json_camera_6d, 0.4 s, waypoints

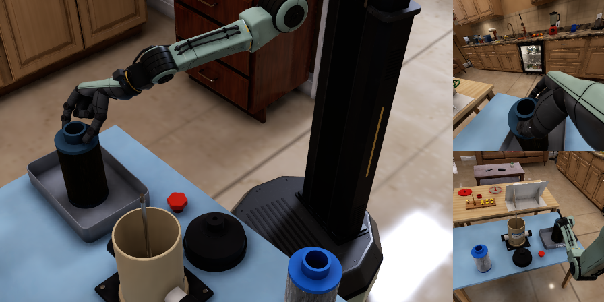R -361 -52 1433, -45 89 10, -76 -44 47, 37, tips 19 18 148, 19 94 150, 8 54 76, -13 51 68. Camera 1155, 1 -74 -67
{"arm": {"position": [-0.361, -0.052, 1.433], "rotation": [-0.467, -0.134, -0.874, -0.763, -0.438, 0.475], "gripper": 0.037, "thumb": [0.019, 0.018, 0.148], "index": [0.019, 0.094, 0.150], "middle": [0.008, 0.054, 0.076], "ring": [-0.013, 0.051, 0.068]}}

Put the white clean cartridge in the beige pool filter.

{"arm": {"position": [-0.360, -0.055, 1.431], "rotation": [-0.467, -0.135, -0.874, -0.763, -0.438, 0.475], "gripper": 0.043, "thumb": [0.019, 0.013, 0.148], "index": [0.019, 0.099, 0.150], "middle": [0.008, 0.052, 0.089], "ring": [-0.013, 0.049, 0.079]}}
